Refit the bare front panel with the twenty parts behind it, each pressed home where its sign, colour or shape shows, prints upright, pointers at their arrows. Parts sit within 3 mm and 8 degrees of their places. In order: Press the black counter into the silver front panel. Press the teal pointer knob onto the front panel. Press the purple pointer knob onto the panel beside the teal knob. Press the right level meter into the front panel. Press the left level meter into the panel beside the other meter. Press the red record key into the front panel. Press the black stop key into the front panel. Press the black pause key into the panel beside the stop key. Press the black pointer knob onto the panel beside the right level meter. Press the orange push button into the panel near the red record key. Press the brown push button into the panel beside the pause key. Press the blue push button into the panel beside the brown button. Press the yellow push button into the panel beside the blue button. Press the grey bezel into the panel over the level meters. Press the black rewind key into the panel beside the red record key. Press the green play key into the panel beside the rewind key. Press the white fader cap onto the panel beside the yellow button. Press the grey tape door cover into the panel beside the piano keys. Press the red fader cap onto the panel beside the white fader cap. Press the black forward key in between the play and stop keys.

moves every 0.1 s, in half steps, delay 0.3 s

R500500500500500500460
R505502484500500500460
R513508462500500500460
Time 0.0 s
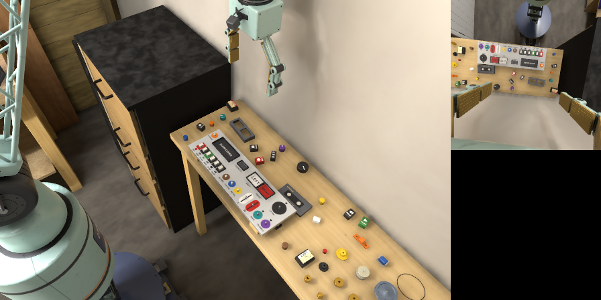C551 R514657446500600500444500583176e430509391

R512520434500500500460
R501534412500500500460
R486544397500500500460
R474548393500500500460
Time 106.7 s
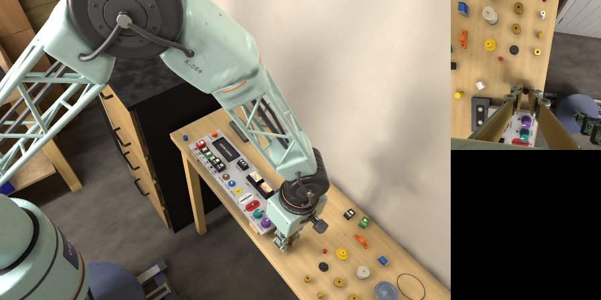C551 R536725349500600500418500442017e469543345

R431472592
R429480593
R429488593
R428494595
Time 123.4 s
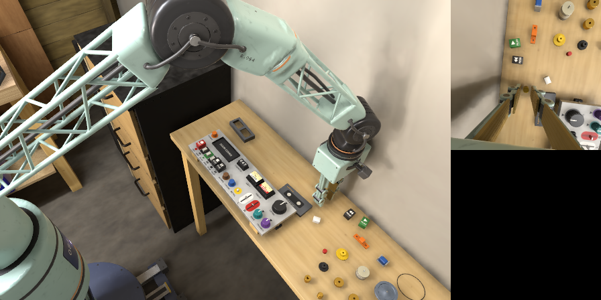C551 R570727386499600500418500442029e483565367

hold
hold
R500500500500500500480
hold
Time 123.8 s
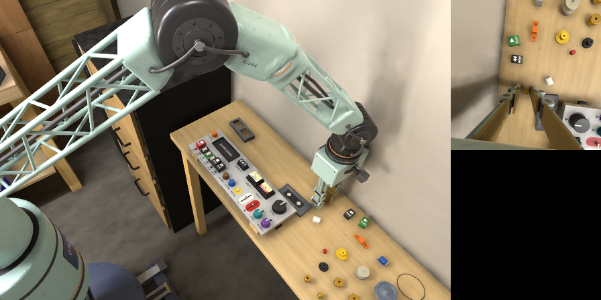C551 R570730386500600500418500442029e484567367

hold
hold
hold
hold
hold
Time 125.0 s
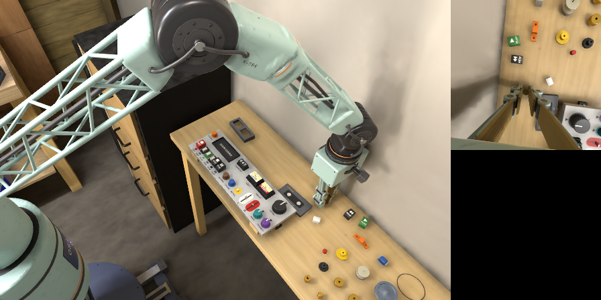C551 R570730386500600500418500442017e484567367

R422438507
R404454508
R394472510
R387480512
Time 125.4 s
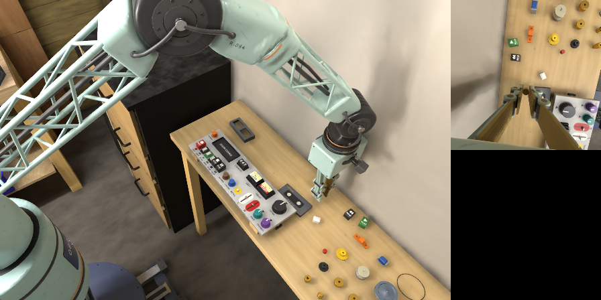C551 R565718387501600501418501442017e477556366

R387488512
R388492510
R388498510
R387502512
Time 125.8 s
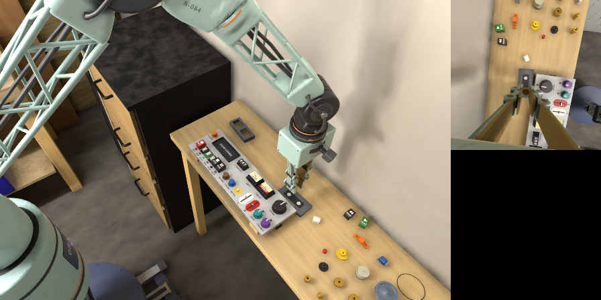C551 R543710389502600501418502442017e463540367

R398508510
R412514509
R434518506
R452520504
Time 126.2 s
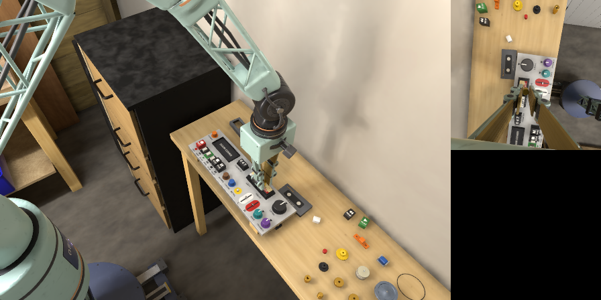C551 R520709391502600501418502442017e451530369

R474518503
R490514502
hold
hold
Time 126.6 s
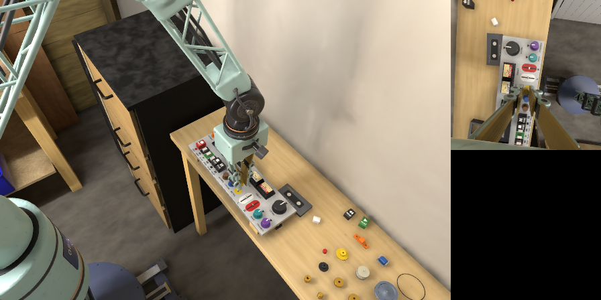C551 R504712392501600500418501442017e446527372

hold
hold
R500510498
R502518496498500500500
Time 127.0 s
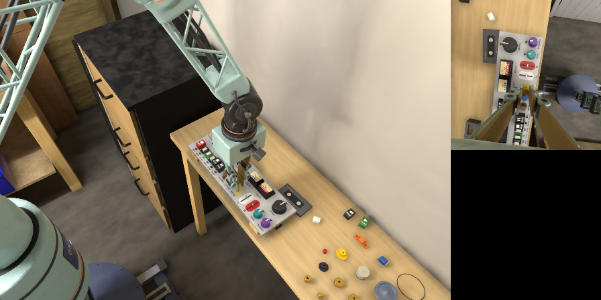C551 R503714392500600500418500442017e447528372

R502522498
R502516500
R500512500
R500510500
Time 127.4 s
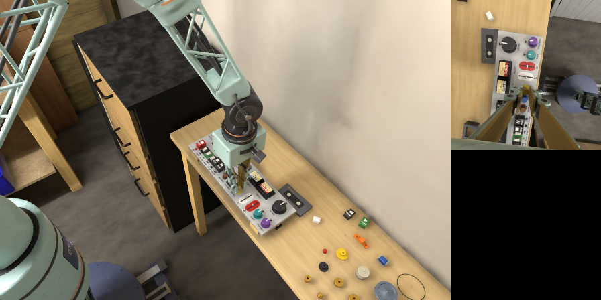C551 R503717392499600500418499442017e448529372

R500510500
R500512500
R500510500
R500506500
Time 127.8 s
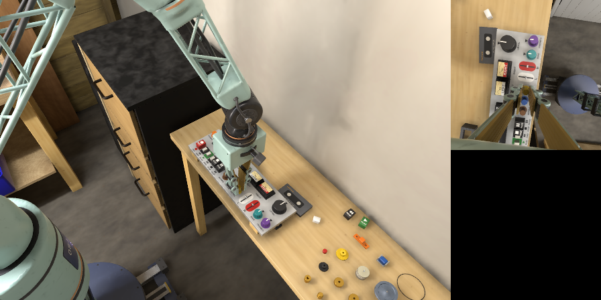C551 R503719392500600500418500442017e450531373

R500502500
hold
hold
R500508500
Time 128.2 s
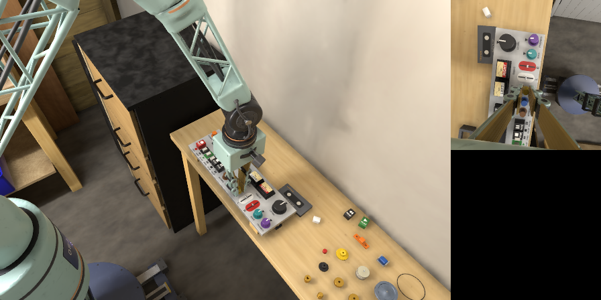C551 R503721392500600500418499442017e452532374

R500512500
R500516500
R500520500
R500520500
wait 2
R500510500
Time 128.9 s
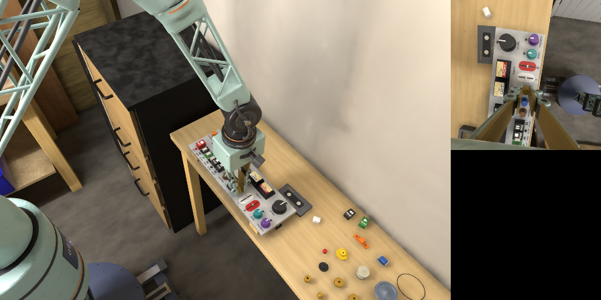C551 R503721392500600500418500442017e452532374

R500502500500500500510
R500500500500500500508
hold
hold
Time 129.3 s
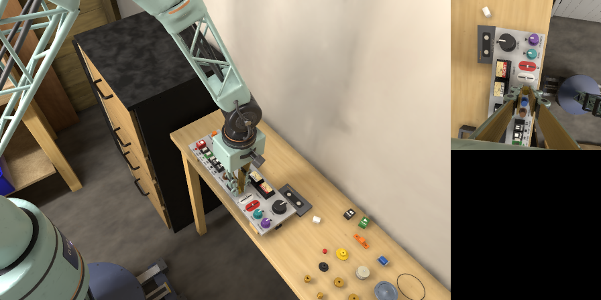C551 R503721392500600500418500442016e452532374

R500496500
R500476500
R500454506500500500532
R503446536500502500500
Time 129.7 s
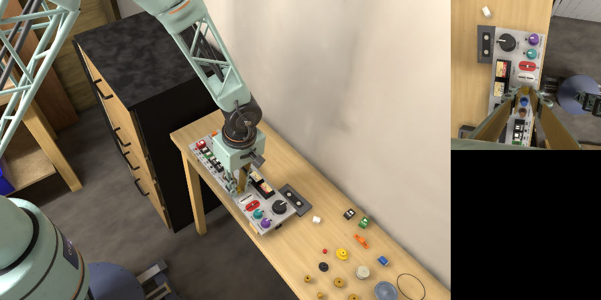C551 R503721392500600500418500442025e452532374

R505456570500504500500
R506470598
R506482610500502500500
R508492616500504500500
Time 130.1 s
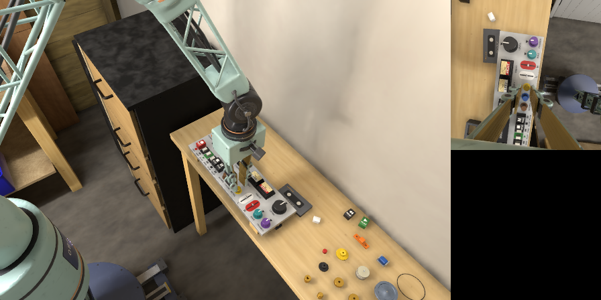C551 R503713395500600500418500443026e446528374

R508496618
R508498616504502500500
R508504614504504500500
R508508616504504500500
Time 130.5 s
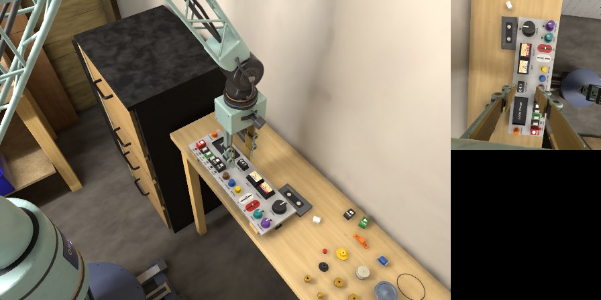C551 R505709417500600498416499445057e443529386

R508510616
R506512604504502500500
R505516590504504498500
R505520570
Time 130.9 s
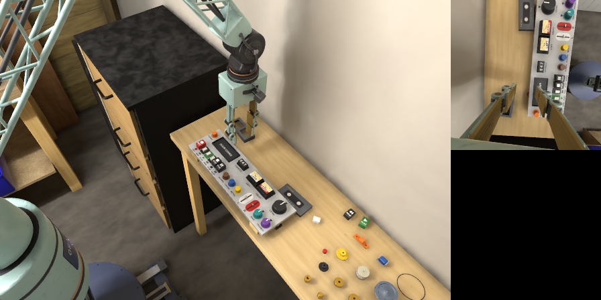C551 R507709441500600498415499447057e442535400

R502522548504502498500
R503518524
R500512510
R500504502504500500500
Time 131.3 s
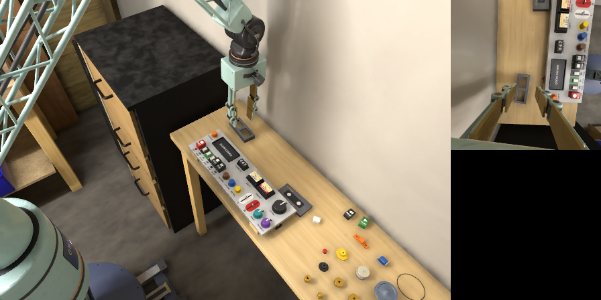C551 R508712461500600498414499449057e443543412

hold
hold
hold
R500522500
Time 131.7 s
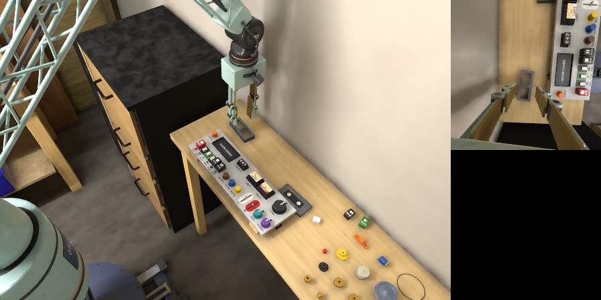C551 R508714464500600499414499450057e444545414

R502544500
R502556502
R500550500
R498540500
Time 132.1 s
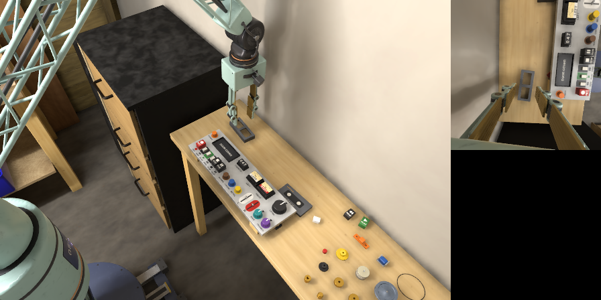C551 R508716464500600500414500449057e445546414

R500532500
R500520500
R500514500
R500506500
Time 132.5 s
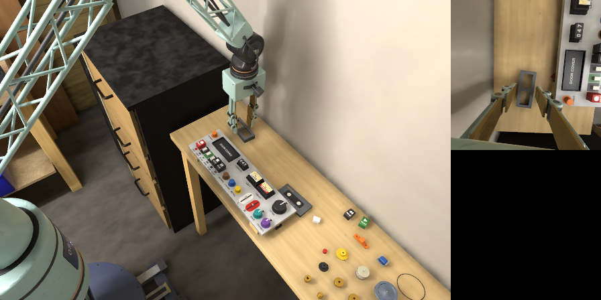C551 R508727465500600499414499449057e449552417

R500502500
hold
R500500500500502500480
hold
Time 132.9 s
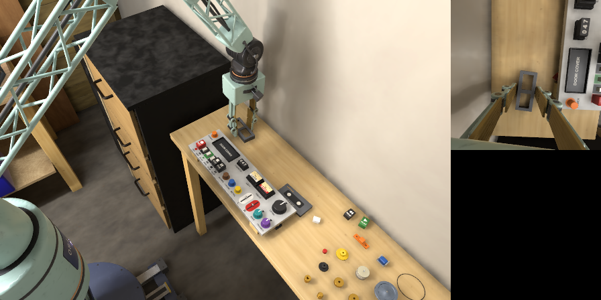C551 R508730464500600500414500449057e450554418

R500500500500500500500
R500500500
hold
hold
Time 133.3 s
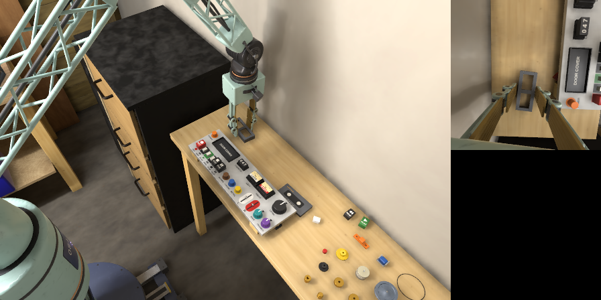C551 R508730465500600500413500450048e450554418

hold
hold
R500476500
R500450496
R503430476500498500500
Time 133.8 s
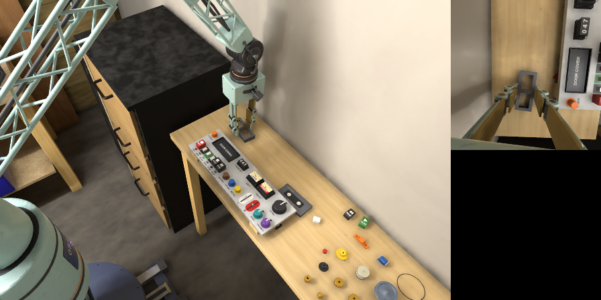C551 R508730464500600500413500450045e450554418

R510430450
R517440421500496502500
R520454401
R522472393498496502500
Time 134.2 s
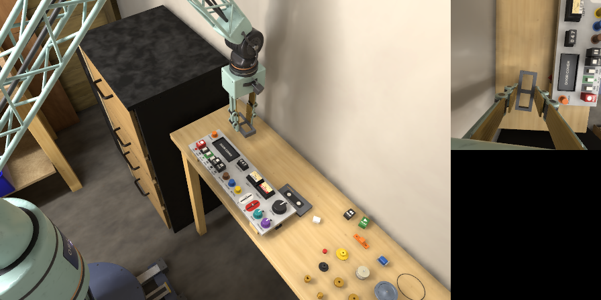C551 R509719461501600500414501449045e447548414

R522480389
R522488387496496500500
R522494385
R522498387496496500500
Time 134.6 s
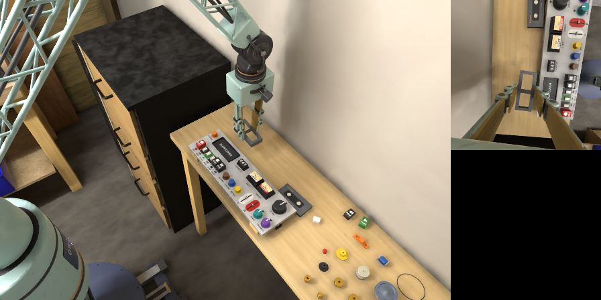C551 R513710441500600501415501447045e446538400

R522502387496496502500
R520510397496496502500
R517514411
R512518432496498500500
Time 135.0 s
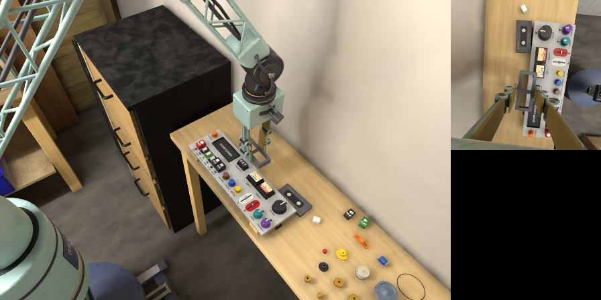C551 R518709416500600501417501445045e448533385

R510520452496498498500
R507518474
R502512490498498500500
R500506498
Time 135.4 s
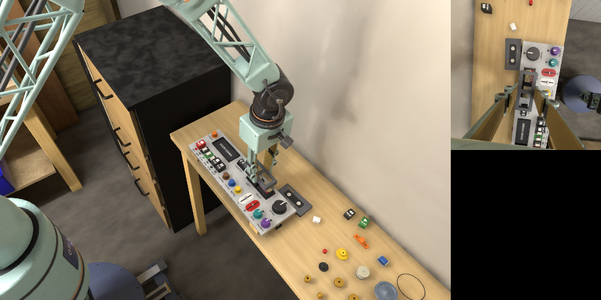C551 R521712399499600501418500443045e453533375

hold
hold
hold
R500512502
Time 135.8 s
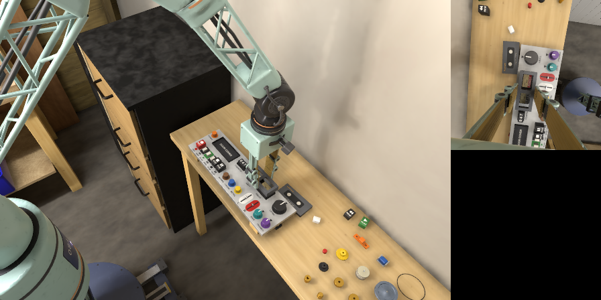C551 R521714397500600500418500442045e455535374

R500524502
R500526502
R500516500500500498500
R500510500
R500510500
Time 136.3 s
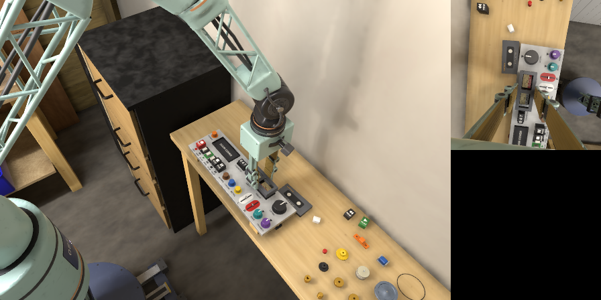C551 R521716397500600500418500442045e456536374

R500510500
R500510500
R500512500
R498514500
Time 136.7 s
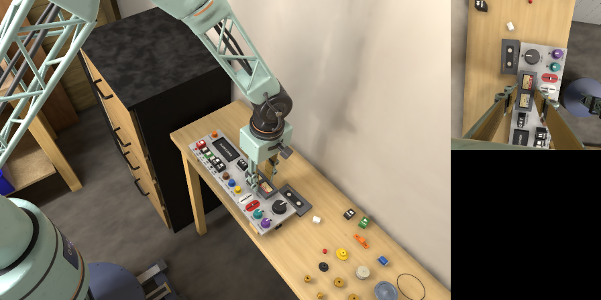C551 R521719397500600500418500442045e457537375

hold
hold
R500510498
R500508498
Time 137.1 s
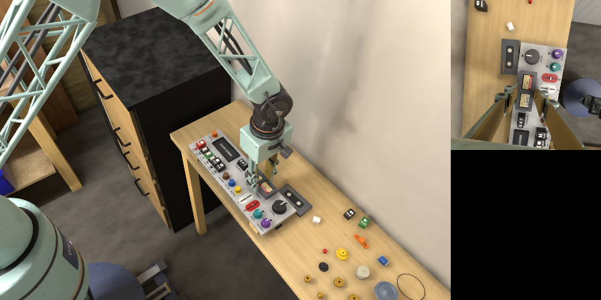C551 R521719397500600499418500442045e458538375

R500506498
R500506500
hold
R500506502
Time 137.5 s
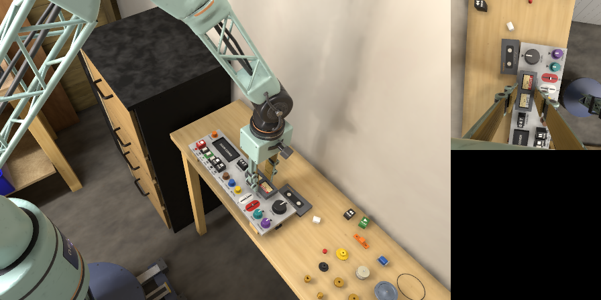C551 R521719397500600500418500442045e458538375

R498506502
R498506500
R496506498
hold
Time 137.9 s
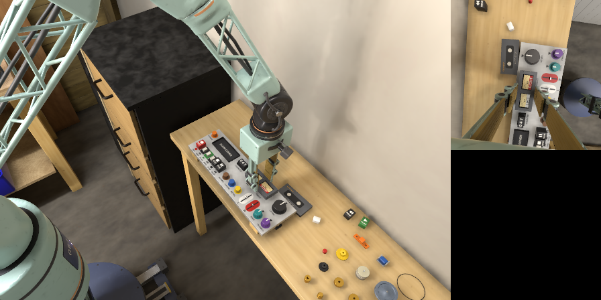C551 R521719397500600500418500442045e458538375

R498506496
R502506496
R504506498
R504506500
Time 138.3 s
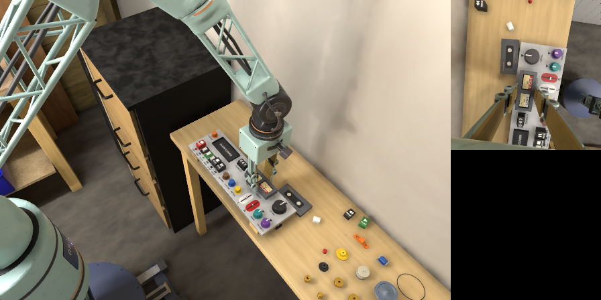C551 R521719397501600500418500442045e457537375

R502506502
R502504504
R500506502498500498500
R498506500
